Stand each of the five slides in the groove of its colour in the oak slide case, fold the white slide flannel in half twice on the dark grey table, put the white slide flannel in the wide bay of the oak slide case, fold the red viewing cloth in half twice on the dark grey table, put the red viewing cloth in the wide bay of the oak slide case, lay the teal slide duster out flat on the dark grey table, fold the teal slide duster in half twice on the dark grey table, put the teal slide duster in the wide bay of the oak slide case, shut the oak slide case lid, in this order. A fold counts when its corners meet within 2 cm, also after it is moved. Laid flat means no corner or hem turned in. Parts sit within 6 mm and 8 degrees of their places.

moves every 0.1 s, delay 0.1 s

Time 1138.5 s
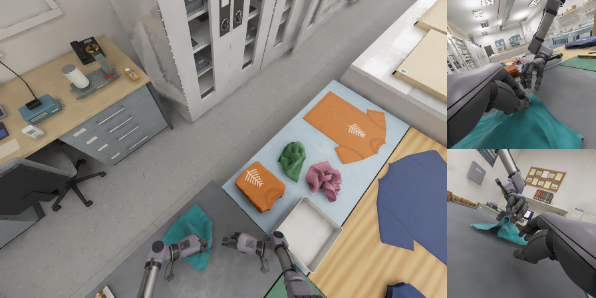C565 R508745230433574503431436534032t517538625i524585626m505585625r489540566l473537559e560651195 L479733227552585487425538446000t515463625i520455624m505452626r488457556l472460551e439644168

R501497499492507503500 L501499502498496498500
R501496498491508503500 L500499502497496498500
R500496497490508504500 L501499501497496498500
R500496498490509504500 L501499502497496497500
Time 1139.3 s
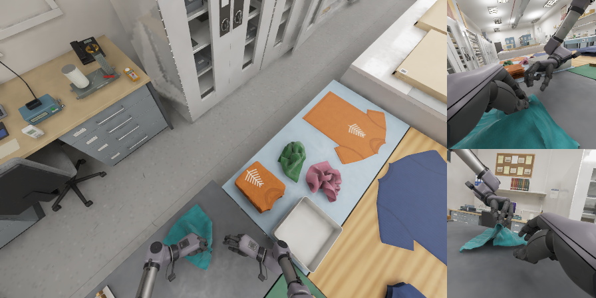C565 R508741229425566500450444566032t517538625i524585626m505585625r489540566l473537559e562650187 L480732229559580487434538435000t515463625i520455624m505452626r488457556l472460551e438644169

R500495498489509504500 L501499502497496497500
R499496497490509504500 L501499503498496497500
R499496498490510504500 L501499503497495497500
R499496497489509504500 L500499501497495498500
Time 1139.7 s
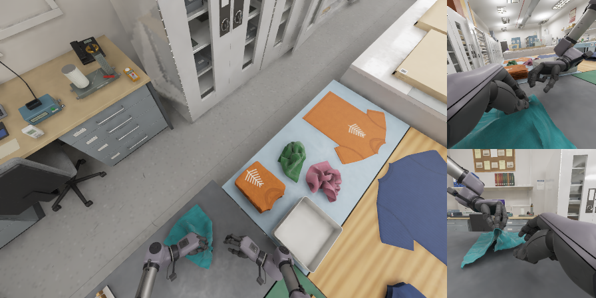C565 R508739228422562500461452579032t517538625i524585626m505585625r489540566l473537559e562648182 L480732230563577487439538430000t515463625i520455624m505452626r488457556l472460551e438644169

R499497497490508503500 L500499501497496498500
R498497497490509503500 L501499502497496497500
R498497497490509503500 L501499502497496497500
R498497497491508503500 L501499501498496498500
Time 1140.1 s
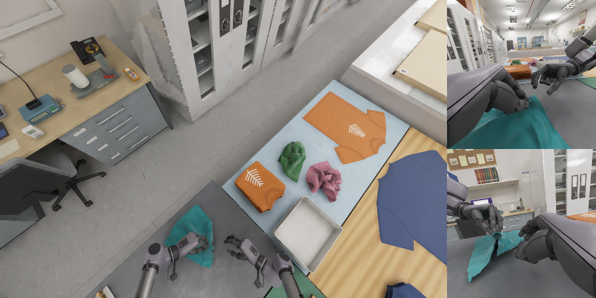C565 R507737227418558501477465591032t517538625i524585626m505585625r489540566l473537559e561646176 L481731231567573488447536423000t515463625i520455624m505452626r488457556l472460551e437644169

R499497497492507503500 L501499502498496498500
R498497497492507503500 L500499502498497498500
R499497497492507503500 L500499501498497498500
R499497498493506503500 L500500501498497499500
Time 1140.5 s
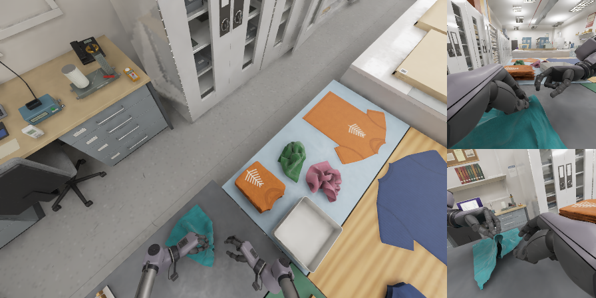C565 R507736225416554503488476596032t517538625i524585626m505585625r489540566l473537559e559644171 L481731232569571489452535420000t515463625i520455624m505452626r488457556l472460551e437644168

R499498498495505502500 L501500501498498499500
R499499499497503501500 L501499501499499499500
hold
hold
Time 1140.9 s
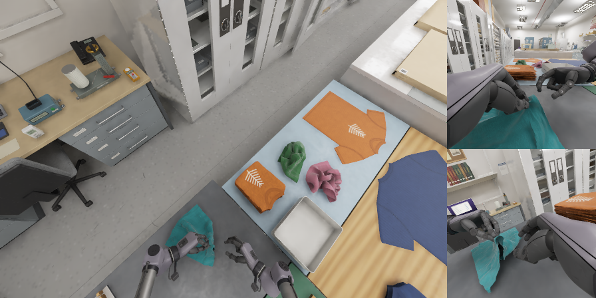C565 R506735225415552504495483598032t517538625i524585626m505585625r489540566l473537559e558643168 L481730232571570490454534418000t515463625i520455624m505452626r488457556l472460551e437644168

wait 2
R499501501 L501500501
R498503502 L503500502
R497504503 L504499504
R497504503 L505498504
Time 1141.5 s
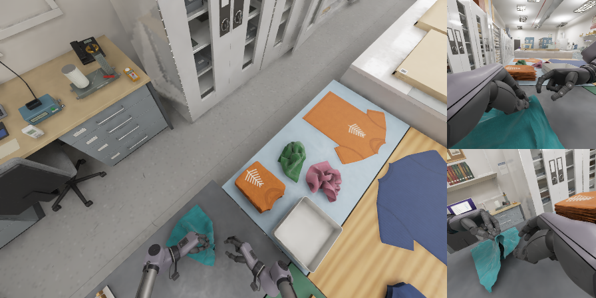C565 R506736225415552504495483598032t517538625i524585626m505585625r489540566l473537559e558643169 L482730232571570490454534418000t515463625i520455624m505452626r488457556l472460551e437644168

R497504503 L505498504
R497504503 L505498504
R497504504 L505498505
R497505504 L505498505
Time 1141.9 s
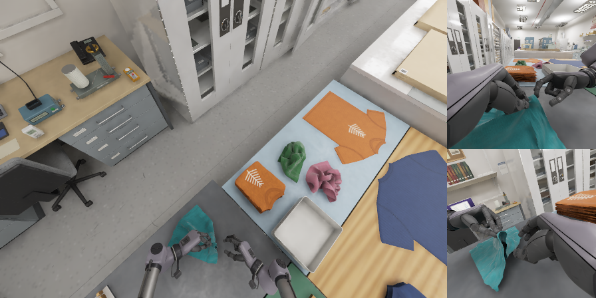C565 R504738227415552504495483598032t517538625i524585626m505585625r489540566l473537559e557645172 L484729234571570490454534418000t515463625i520455624m505452626r488457556l472460551e439644169

R497505503 L505499505
R497504503 L505499504
R498503503 L504499504
R498503502 L503499503
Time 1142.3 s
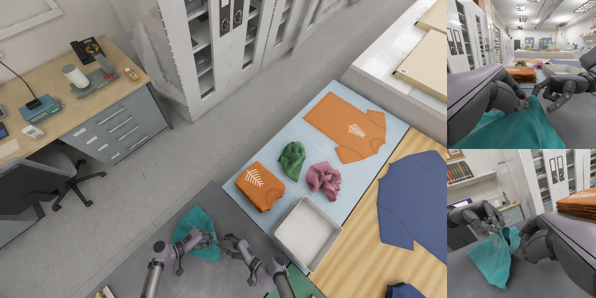C565 R503740228415552504495483598032t517538625i524585626m505585625r489540566l473537559e557646175 L486729236571570490454534418000t515463625i520455624m505452626r488457556l472460551e441645170

L502499501
hold
hold
hold
hold
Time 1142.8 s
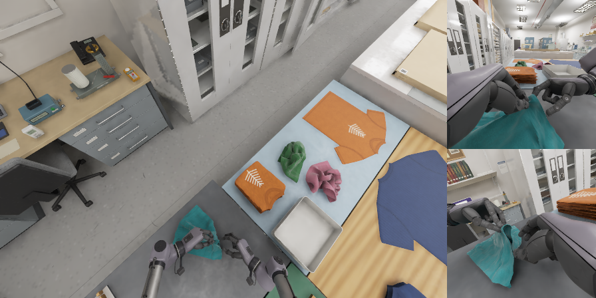C565 R503740228415552504495483598032t517538625i524585626m505585625r489540566l473537559e556647176 L487729237571570490454534418000t515463625i520455624m505452626r488457556l472460551e442645170

R498503505500506500500
R495505508500512499500
R491507508500515499500
R488507504500515499500
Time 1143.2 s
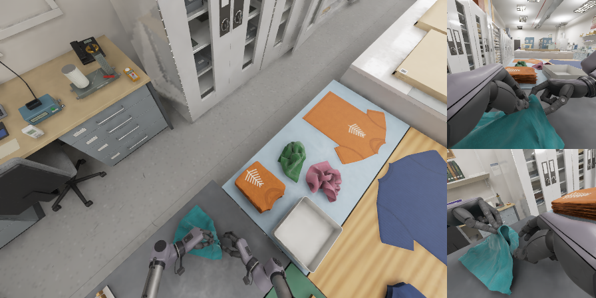C565 R501742231416553514506483598032t517538625i524585626m505585625r489540566l473537559e555647177 L487729237571570490454534418000t515463625i520455624m505452626r488457556l472460551e442645170

R487505500500512499500
R488504496500508499500
R488503494500505500500
R489502494
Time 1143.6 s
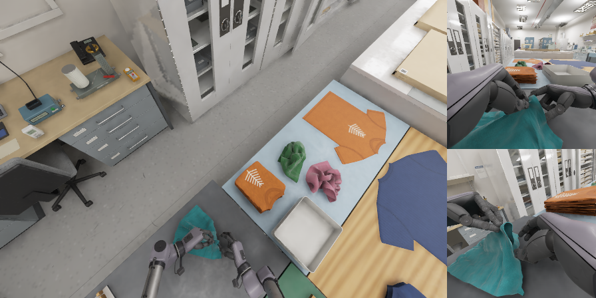C565 R496744231420554527521483596032t517538625i524585626m505585625r489540566l473537559e551648182 L487729237571570490454534418000t515463625i520455624m505452626r488457556l472460551e442645170

R489501495
R490501497
R490502501
R491502505
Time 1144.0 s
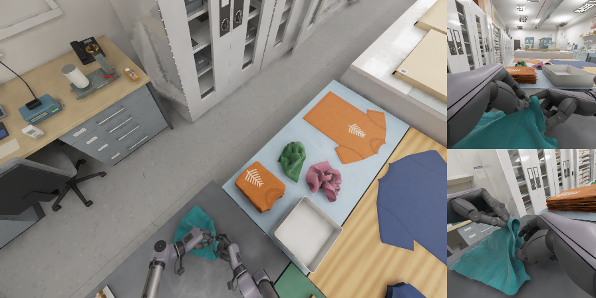C565 R492745230420553528522483596032t517538625i524585626m505585625r489540566l473537559e548649185 L487729237571570490454534418000t515463625i520455624m505452626r488457556l472460551e442645170

R493501507
R494501507
R495501506 L500500500
R495500506
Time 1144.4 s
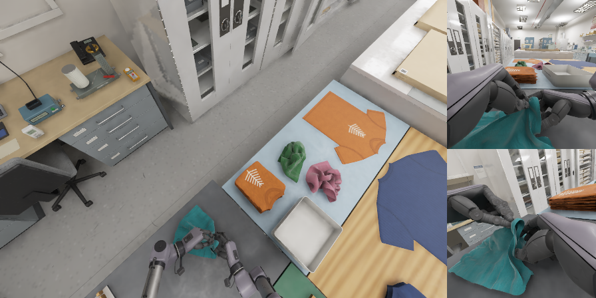C565 R489745232420553528522483596032t517538625i524585626m505585625r489540566l473537559e547650190 L487729237571570490454534418000t515463625i520455624m505452626r488457556l472460551e442645170

hold
R499500501
hold
hold
hold
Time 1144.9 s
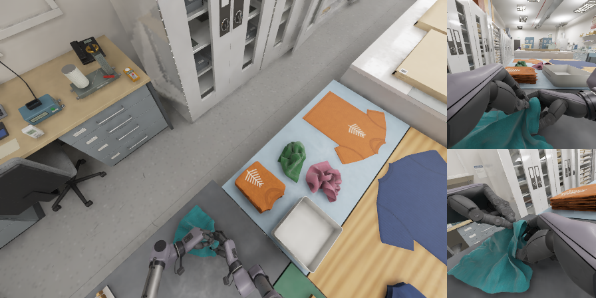C565 R488745234420553528522483596032t517538625i524585626m505585625r489540566l473537559e546650192 L487729237571570490454534418000t515463625i520455624m505452626r488457556l472460551e442645170

R498500500
R496499500
R494499502
R495500504
R499499507501499499500
